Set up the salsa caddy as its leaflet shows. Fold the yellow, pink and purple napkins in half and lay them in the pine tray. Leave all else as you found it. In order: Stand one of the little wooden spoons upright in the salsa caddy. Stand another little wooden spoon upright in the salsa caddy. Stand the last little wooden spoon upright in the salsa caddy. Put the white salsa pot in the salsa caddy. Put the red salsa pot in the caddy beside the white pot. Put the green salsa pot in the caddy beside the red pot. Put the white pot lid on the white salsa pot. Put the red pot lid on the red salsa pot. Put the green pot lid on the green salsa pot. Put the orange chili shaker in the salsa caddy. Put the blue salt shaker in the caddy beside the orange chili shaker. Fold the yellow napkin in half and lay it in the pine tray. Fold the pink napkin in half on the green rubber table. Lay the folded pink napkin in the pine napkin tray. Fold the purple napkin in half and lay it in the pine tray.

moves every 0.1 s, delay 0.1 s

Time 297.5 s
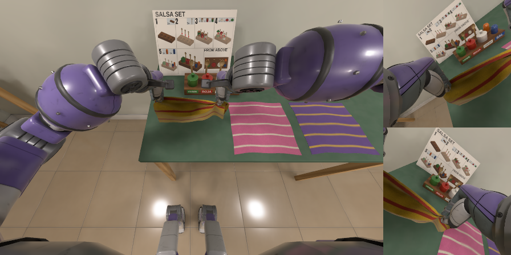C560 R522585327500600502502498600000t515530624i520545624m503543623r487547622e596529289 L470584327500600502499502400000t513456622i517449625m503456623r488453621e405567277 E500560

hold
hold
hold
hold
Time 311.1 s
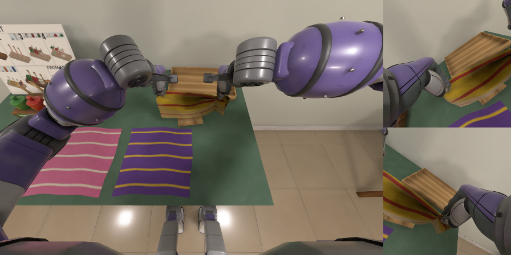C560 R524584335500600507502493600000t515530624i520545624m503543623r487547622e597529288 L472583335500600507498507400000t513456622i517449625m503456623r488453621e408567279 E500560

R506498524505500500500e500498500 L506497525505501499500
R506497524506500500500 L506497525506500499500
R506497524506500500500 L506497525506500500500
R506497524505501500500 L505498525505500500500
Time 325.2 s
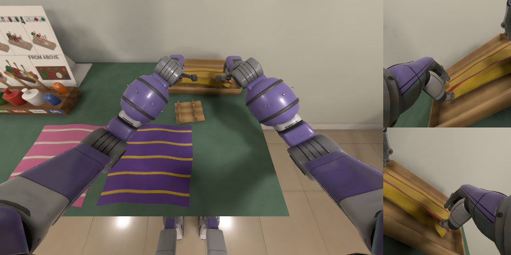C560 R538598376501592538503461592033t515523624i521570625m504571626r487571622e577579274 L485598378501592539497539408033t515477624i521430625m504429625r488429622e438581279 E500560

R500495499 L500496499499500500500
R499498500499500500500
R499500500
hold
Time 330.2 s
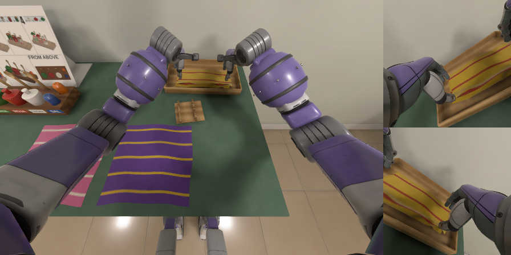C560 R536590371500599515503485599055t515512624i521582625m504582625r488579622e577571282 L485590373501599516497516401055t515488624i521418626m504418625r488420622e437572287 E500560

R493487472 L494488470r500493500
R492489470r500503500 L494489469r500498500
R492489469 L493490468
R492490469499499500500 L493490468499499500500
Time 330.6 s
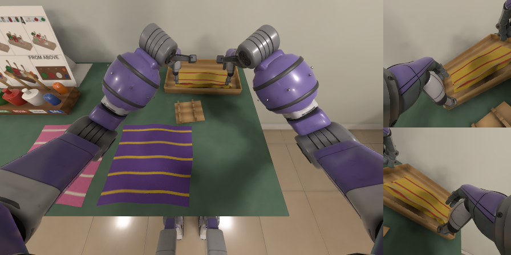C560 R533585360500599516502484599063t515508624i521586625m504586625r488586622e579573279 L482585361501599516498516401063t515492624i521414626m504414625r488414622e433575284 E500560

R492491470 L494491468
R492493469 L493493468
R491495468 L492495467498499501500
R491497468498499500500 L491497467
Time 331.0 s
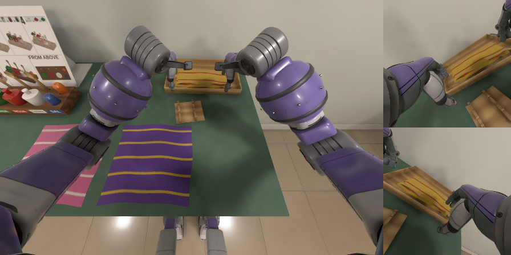C560 R529581345499599516501484599063t515508624i521586625m504586625r488586622e582576274 L479581346501599515499515401063t515492624i521414626m504414625r488414621e427579278 E500560

R491498468497499500500e502503496 L492499467498500500500e488505490
R491499469e501503497 L492500468497500500500
R491500469498500499500e498505496 L492501467497500500500
R491500468497500499500e496505496 L491500467497500500500
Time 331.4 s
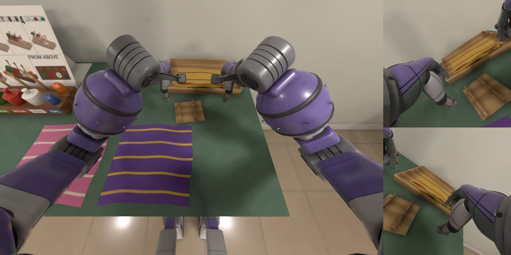C560 R526581333499599514501486599063t515508624i521586625m504586625r488586622e582577273 L476580333501599513499513401063t515492624i521414626m504414625r488414621e423581274 E500560

R491500469e496505497 L492501468
R492501475498499500500 L494501475498499500500
R495501484 L496501483
R497500492499500500500 L498500491
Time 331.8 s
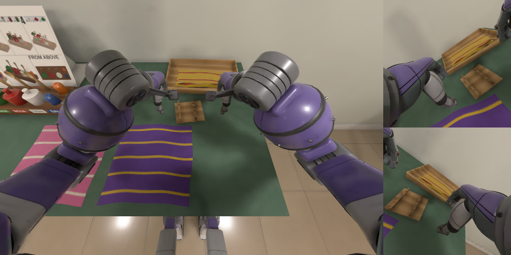C560 R523581321500599511500489599063t515508624i521586625m504586625r488586622e581579271 L473581321501599511500511401063t515492624i521414626m504414625r488414621e419583269 E500560

L499500498
R500500500
hold
hold
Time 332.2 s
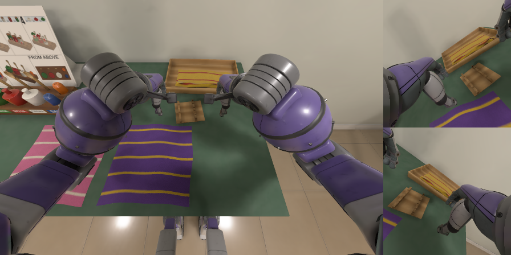C560 R522581319500599510500490599063t515508624i521586625m504586625r488586622e580580271 L472581320501599510500510401063t515492624i521414626m504414625r488414621e419584268 E500560

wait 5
B500501500
B499504500
B498507500
B496510500
B495512500
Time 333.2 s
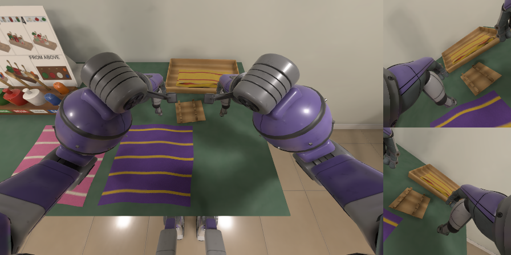C560 R522581320500599510500490599063t515508624i521586625m504586625r488586622e579580270 L472581320501599510500510401063t515492624i521414626m504414625r488414621e418583267 E500560

B495515500
B494518500
B493520500
B492523500
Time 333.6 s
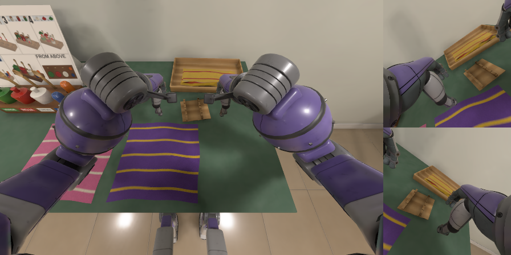C560 R522581319500599510500490599063t515508624i521586625m504586625r488586622e579580270 L472581320501599510500510401063t515492624i521414626m504414625r488414621e417583267 E500560

B492525500
B491527500
B490530500
B489532499
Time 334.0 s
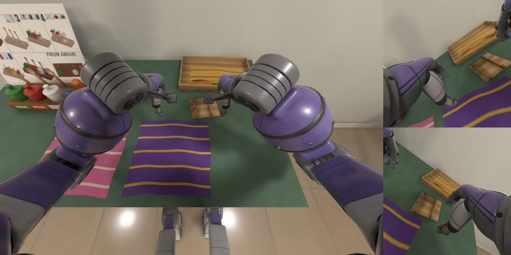C560 R522581319500599510500490599063t515508624i521586625m504586625r488586622e580580271 L472581320501599510500510401063t515492624i521414626m504414625r488414621e419583268 E500560

B489533499
B488535500
B488536500
B487537500
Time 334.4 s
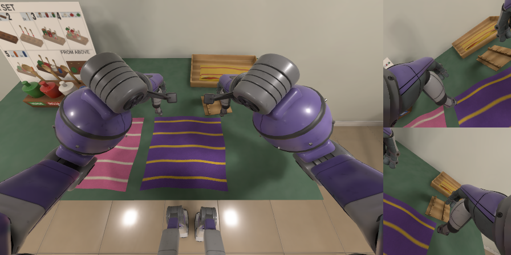C560 R522581319500599510500490599063t515508624i521586625m504586625r488586622e578580270 L472581320501599510500510401063t515492624i521414626m504414625r488414621e416583267 E500560

B487538500
B486540500
B487540500
B487540500
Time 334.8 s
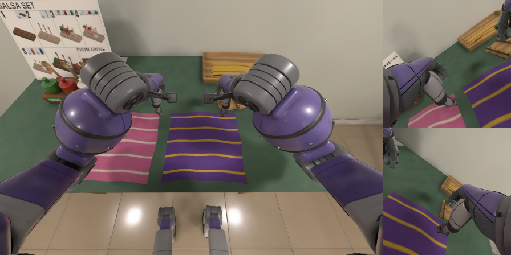C560 R522581320500599510500490599063t515508624i521586625m504586625r488586622e580580271 L472581320501599510500510401063t515492624i521414626m504414625r488414621e418583268 E500560

B487539500
B486540499
B486540499
B486539500
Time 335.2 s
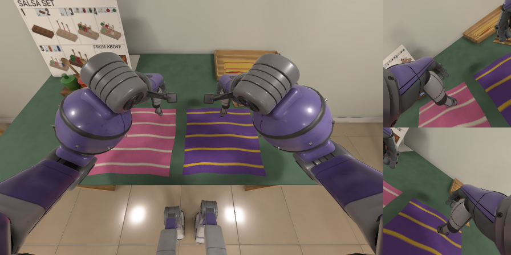C560 R522581320500599510500490599063t515508624i521586625m504586625r488586622e578580270 L472581320501599510500510401063t515492624i521414626m504414625r488414621e416583267 E500560

B487538500
B487538500
B488537500
B488535500
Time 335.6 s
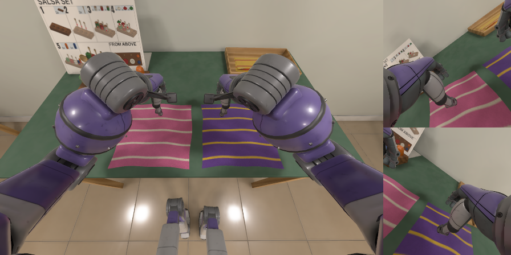C560 R522581320500599510500490599063t515508624i521586625m504586625r488586622e578580270 L472581320501599510500510401063t515492624i521414626m504414625r488414621e417583267 E500560

B489533500
B489532500
B489531500
B490528500
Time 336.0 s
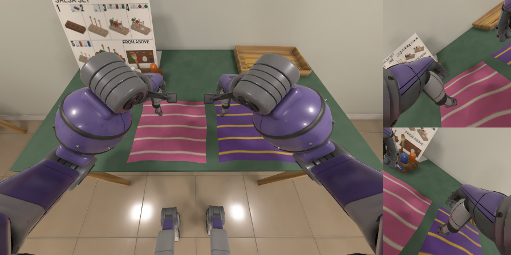C560 R522581320500599510500490599063t515508624i521586625m504586625r488586622e579580270 L472581320501599510500510401063t515492624i521414626m504414625r488414621e417583267 E500560

B491526499
B492524499
B493521500
B494519500
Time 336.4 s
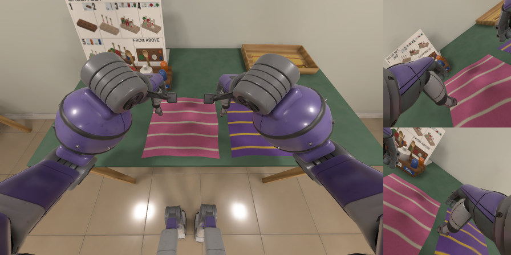C560 R522581320500599510500490599063t515508624i521586625m504586625r488586622e579580270 L472581320501599510500510401063t515492624i521414626m504414625r488414621e417583267 E500560

B495516500
B495514500
B496512500
B497509500
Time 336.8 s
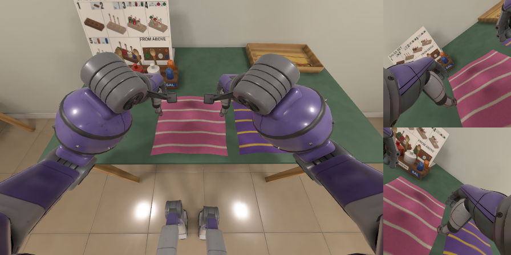C560 R522581320500599510500490599063t515508624i521586625m504586625r488586622e580580271 L472581320501599510500510401063t515492624i521414626m504414625r488414621e418583268 E500560

B498505500
hold
hold
hold
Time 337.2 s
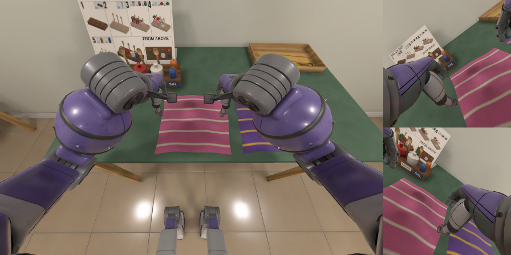C560 R522581320500599510500490599063t515508624i521586625m504586625r488586622e580580271 L472581320501599510500510401063t515492624i521414626m504414625r488414621e419583268 E500560

hold
hold
hold
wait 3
R501505501t500501500i500499500m500499500r500499500 L501505501t500499500m500501500r500501500
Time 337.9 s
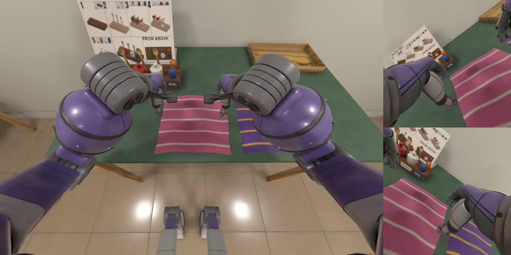C560 R522581320500599510500490599063t515508624i521586625m504586625r488586622e580580271 L472581320501599510500510401063t515492624i521414626m504414625r488414621e419583268 E500560

R501510501499500500500t500507500i500493500m500493500r500494500 L502510501499500500500t500493500i500505500m500507500r500507500
R502516501498500500500t500501500i500497500m500497500 L503516502498501500500t500489500i500510500m500510500r500510500
R502519502498501500500t500508500i500496500m500498500r500494500 L504519503498501500500t500493500i500503500m500502500r500505500
R503520503497501500500t500501500i500498500m500498500r500498500 L504520503498500500500t500501500i500500499m500501500
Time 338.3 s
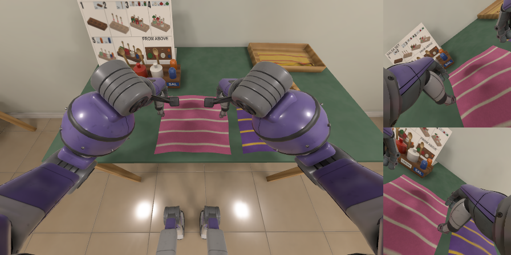C560 R523586320500600509500491600055t515511624i521582625m504581625r488581622e581581268 L473586320501600508499508400048t515485624i521421626m504422625r488421622e418585266 E500560

R503521503t500504500i500495500m500495500r500495500 L504521503497500500500t500498500i500503500m500503500r500502500
R503521502498500500500t500504500i500495500m500495500 L504521503497501500500t501490499i500508499m500505499
R503521502498501500500m500496500 L504521503498501500500t500499500i500501500m500502500r500502500
R502521502497501500500t500507499i500496499m500498499 L504521503498501501500t500497500i500502500m500502500r500501500
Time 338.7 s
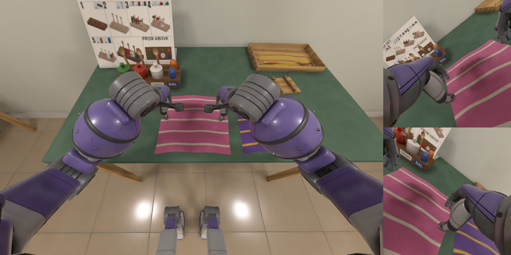C560 R524595321500600505501495600045t515516625i521576625m504577625r488576622e583583264 L475595322501600504499504400039t515479624i521425625m504424625r488423622e419587263 E500560

R502521502t501517497i500490499m500494499 L504521503t500503500i500499500m500500501
R502521502499500500500t499500500i500500501m500499500 L503522502499500500500t500501500i500501500
R501520501t499495501i500503501m500501501 L501521501
R500516500 L500515500
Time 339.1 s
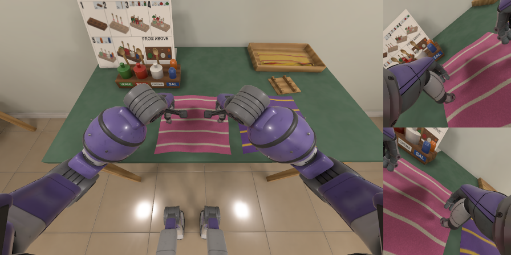C560 R525605322500600502502498600037t515522624i521573626m504574625r488576622e584585259 L476605323500600502498502400042t515481624i521425625m504424626r488424622e419589258 E500560

R500511500e503500496 L500511500m500500499
L500505500
R500502500
hold
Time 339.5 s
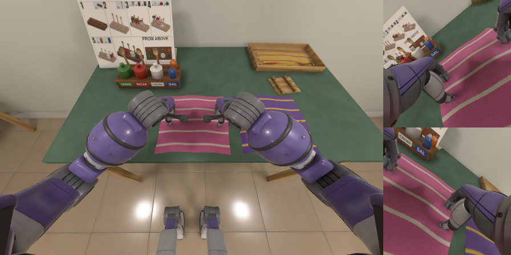C560 R525608322500600502502498600041t514519624i521575626m504575626r488576622e585585258 L476608323500600502498502400042t515481624i521425625m504424625r488424622e419590257 E500560

R500500499
L500501500
R500501500 L500502500
R500503500 L500503500
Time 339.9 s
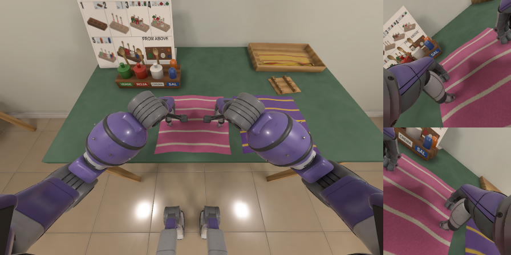C560 R525608322500600502502498600041t514519624i521575626m504575626r488576622e585585258 L476608323500600502498502400042t515481624i521425625m504424625r488424622e419590257 E500560

R500504500 L500504500
R500504500 L500505500
R500505500t501500500 L500505500
hold
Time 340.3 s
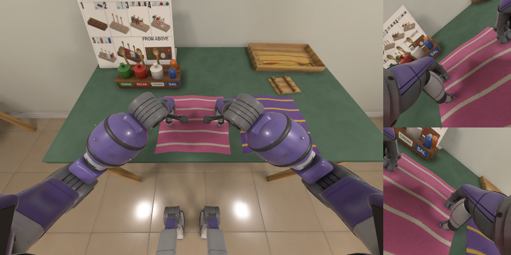C560 R525609322500600502502498600041t514519624i521575626m504575626r488576622e585586258 L477609323500600502498502400041t515481624i521425625m504424625r488424622e419590257 E500560

Rt501499500
R500504501
R500503500 L500504500
L500504500500500500500
Rt502499501
R500504500 L500503500t501501500
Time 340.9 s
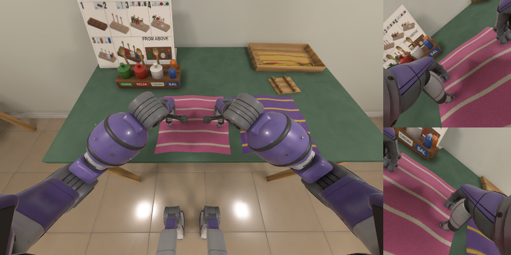C560 R525609322500600502502498600041t514518624i521575626m504575626r488576622e585586258 L477609323500600502498502400041t515481624i521425625m504424625r488424622e419590257 E500560

Lt501501501
Lt501502501
Rt503499500
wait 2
R500504500499500500500 L500504500499500500500
R500504500498500500500 L500504500498500500500
R500503500498500500500 L500504501498500500500
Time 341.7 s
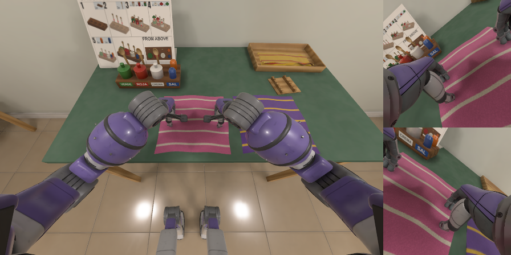C560 R525609322500600501502499600042t515518624i521575626m504575625r488576622e585585258 L477609323501600500498500400041t515481625i521425625m504424625r488424622e419590257 E500560

R500503500498500500500 L500504500498500501500t501503500
R500504500
Rt499501500m500501500 Lt501502500m500500501
Rt498501500i500501500 Lt500499500
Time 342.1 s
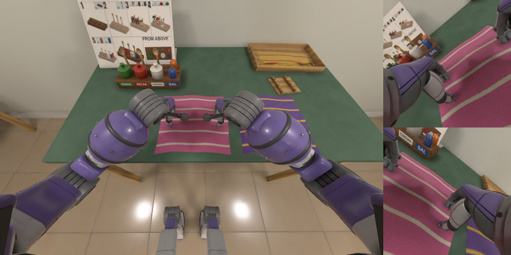C560 R525609322500600500502500600042t517517624i521575626m504575625r488576622e585585258 L477609323500600499498499400044t515483625i521425625m504424625r488424622e420590258 E500560

L500504500499500500500
Rt498501500
Lt500498500i500499501
R500505500i501501500
Rt497501500 Lm501500501
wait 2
Rt498505500i500496500m500496500r500495500 Lt500495500i500506500m500505500r500505500
R500504500t499505500 L500504499499500500500
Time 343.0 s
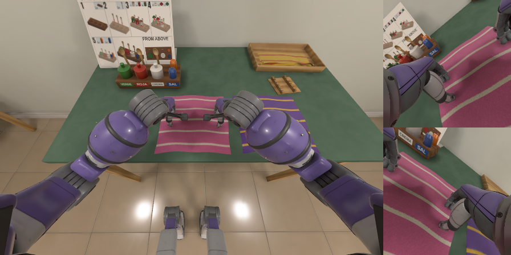C560 R525609322500600499502501600042t516518625i521575625m504575625r488574622e584586259 L477609323500600500498500400040t515480625i521426626m504425626r488425622e420590258 E500560

Rt499506500i500495500m500495500r500494500 Lt500495500i500507500m500506500r500505500
Rt499502499i500495500m500495500r500494500 L500505498499500500500t500495500i500508500m500506500r500505500
Rm500495500r500494500 Lt500495499i500503499m500506499r500505500
Ri500495500m500495500r500494500 Lt500495500m500506500r500505500
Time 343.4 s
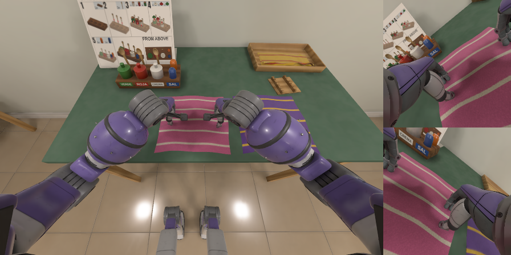C560 R525609322500600499502501600036t515519625i521570625m504572625r488567622e584585259 L477609323501600501499501400031t515475625i521428627m504432626r488431622e419590257 E500560

Ri500495500m500495500r500494500 Lt499495500m500505500r500505500
Ri500495500m500495500r500494500 Li500502499m500505500r500505500
Ri500494500m500494500r500494500 L500504499t500495500m500501500r500505500
Ri500493499m500494499r500494500 Lt500494499i500499500r500505500
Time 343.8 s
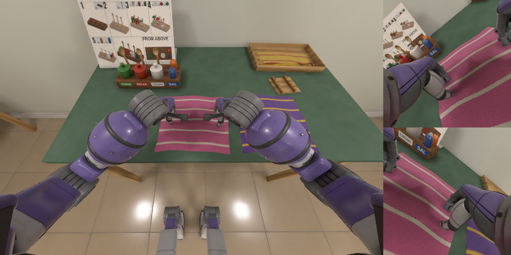C560 R525609323500600500502500600032t515520624i521567626m504569626r488559622e584585258 L477609323501600500499500400024t515472625i521430625m504436626r488438622e419590257 E500560

Ri500492499m500499499r500494500 Lt500493499r500505500
Ri500496499m500499499r500497500 Lt500492498i500502500m500503499r500498500
Rt501511498i499491497m500497499r500503499 Lt501482495i500508499m500507498
Rt502522495i499485495m500493498 Lt503473490i499514497m500510497
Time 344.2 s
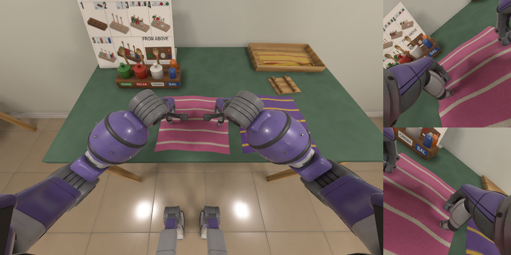C560 R525609323500600500502500600030t515521624i521566626m504566625r488554622e584585258 L477609323500600500499500400019t515467624i521430625m504435625r488440622e420590257 E500560

Rt502528492i499481493m500492497 Lt503476490i499514496m500509497r500499500
Ri500485495m501493498r500500501 Li499513496m500506498r500502500
Rt501512496i500491497m501494499r500497500 L499503499t501490495m501506498
R500502499i499489497m500495500 L499504499r500502500
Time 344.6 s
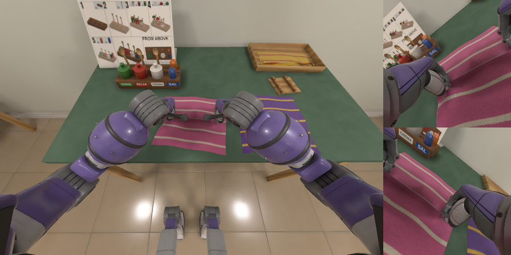C560 R525610322500600499502501600000t516542619i521553622m504557622r488558622e584586258 L477610323501600500499500400000t517448617i520437624m504445623r488439622e419590257 E500560

R500503500t501512496i499488497m500496500r500496500 Lt501493497i500511497m500503499r500502500
R500504500t502513495i499487496m500495499r500496500 L500504499m500503499r500502500
Rt502513495i500486495m500494499r500495500 L500505499t501493497i500510497r500502500
Rt502515494i499485494m500494499r500495500 Li500511497m500503500r500502500
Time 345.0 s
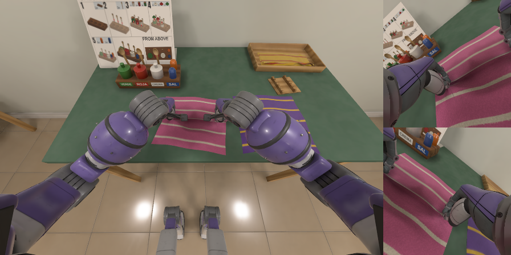C560 R525610322500600500502500600000t516542620i521551624m504553623r488552622e585586258 L477610323501600500499500400000t517446617i521439624m504447622r488442622e419590257 E500560

Lt501492497
Rt503514494i497488495m500495498r500497500 L500505499m500503499
Rt504514494i498487495m500495498 Lt501491496i499512496m500503499r500502500
R500500501500500500500t501491505i499505502m500502502 L500500501500500500500
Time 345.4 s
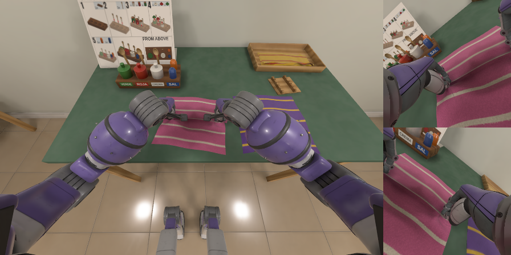C560 R525610322500600500502500600000t514546620i524547623m504550623r488548622e585586258 L477610323501600500499500400000t517445618i521439624m504449622r488443622e419590257 E500560

Rt501494505m500499503 Li499513496m500503499
R501501501t502497504m500498502 L500501501t501491495r500501500
Rt502501502m500496501 Lt501490495
Rt501505500m500497500 Lr500501500
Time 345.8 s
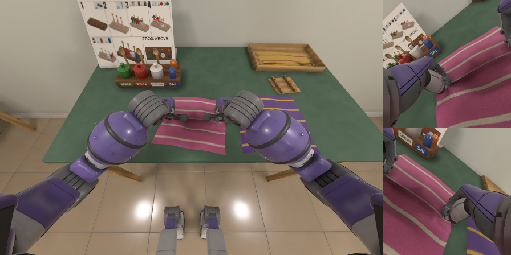C560 R525609323500600500502500600000t514540625i522552626m504549626r488547622e584585258 L477610323501600501499501400000t516446618i521439624m504451622r488445622e419590257 E500560

Rt501506500 Li500513495
Rt501506499m500499499 Lt502489494r500501500
Rt500501500i500503500m500503500r499505501 L500500500m501502499
R501502500t500487501i500514501m499515501r499518502 L500499500
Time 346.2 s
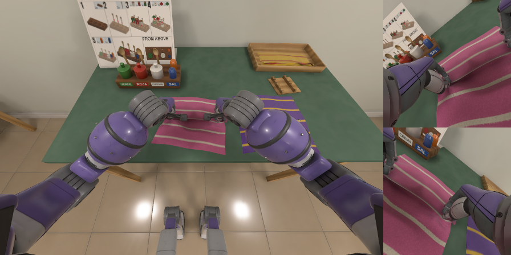C560 R525609322500600500502500600000t515542625i522554626m504549626r488547622e584585259 L477610323501600501499501400000t517445618i522439624m504451622r488446622e419590257 E500560

R501501500t501479500i501521500m499524501r499528501 L500497501
R500499500t501475499i499522499m501522499r500526499 L500495501
R500498500t500472497i499518498m502517498r501515498 L500493500
R500497500t500483498i499508499m502515498r501507499 L500493500
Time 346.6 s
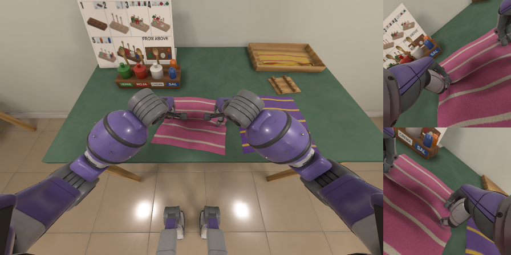C560 R525609322500600500502500600042t516518625i521578625m504574625r487578622e584585259 L476607323501600500499500400000t517445618i522439625m505452622r488447622e420590258 E500560

R500497500t499494499i500502500m500507500 L500494500
R500497500t500501501m499502501 L500494500
R500497500t500503501m499498501 L500494500
R500496500 L500494500
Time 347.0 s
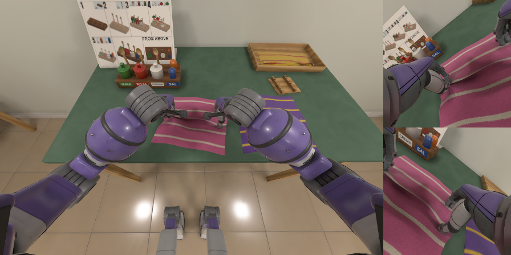C560 R525607322500600500502500600053t515513624i521580625m504581625r488580622e584585259 L476605323501600500499501400000t517445618i522439625m505452622r488447622e420589259 E500560

R500496500 L500494500
R500497501 L500494500
R500498501 L500495500
R500498500 L500497500
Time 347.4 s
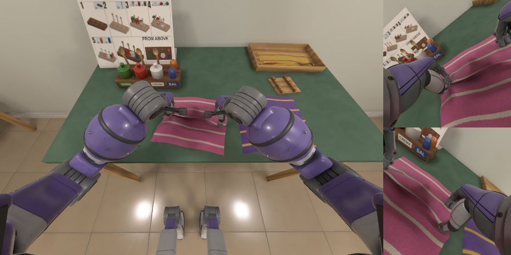C560 R525606322500600500502500600051t515514624i521580625m504580625r488580622e584585260 L476603323501600501499501400000t517445618i522439625m505452622r488447622e420589260 E500560

L500498500
hold
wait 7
Rm500499500r500499500
R500498500t500501500i500499500r500497500
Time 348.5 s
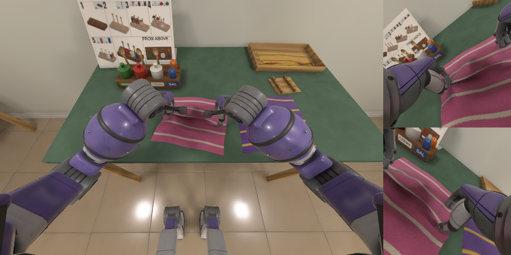C560 R525606322500600500502500600051t515514624i521580625m504580625r488580622e584585260 L476602323501600500499500400000t517445618i522439625m505452622r488447622e420589261 E500560

R500496499500501500500t500508499i500495500m500497499
R499494498500502500500t500502500i500498500m500498500
R498493496500502500500t500505500i500497500m500498500
R498495495500503500500t500499500i500499500
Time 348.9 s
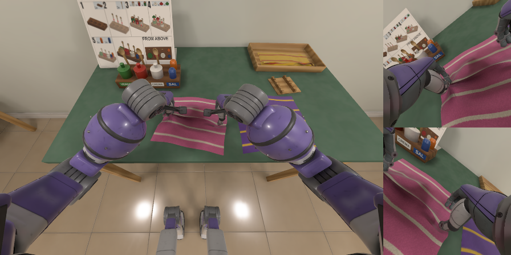C560 R525603321500600500504500600044t515518624i521577625m504577625r488577622e583585261 L476602323501600500499500400000t517445618i522439625m505452622r488447622e420589261 E500560

R498496493500504500500t500499500
R497498492500505500500
R497498492500505500500
R497499493
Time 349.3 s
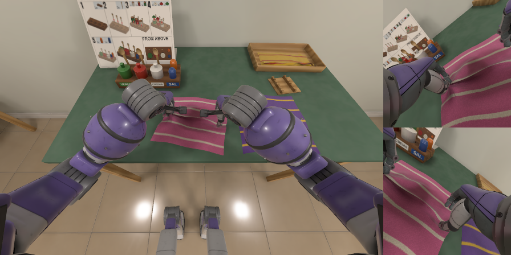C560 R523602318499600500511500599044t515517624i521576625m504577625r488577622e581586261 L476602323501600500499500400000t517445618i522439625m505452622r488447622e420589261 E500560

R498500495500502500500
hold
hold
R500500500
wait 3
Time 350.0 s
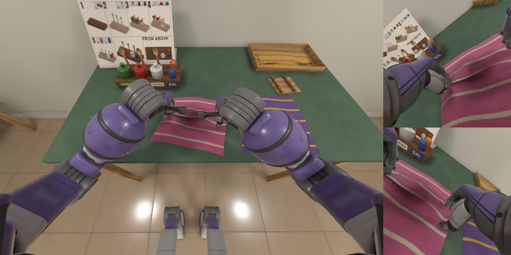C560 R523602317499600500513500599044t515517624i521576625m504577625r488577622e580587260 L476602323501600500499500400000t517445618i522439625m505452622r488447622e420589261 E500560

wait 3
R500502500t500498500i500503500m500502500r500502500
R500505501
R500508501t500498500i500502500
R500509501500500499500
R500510502
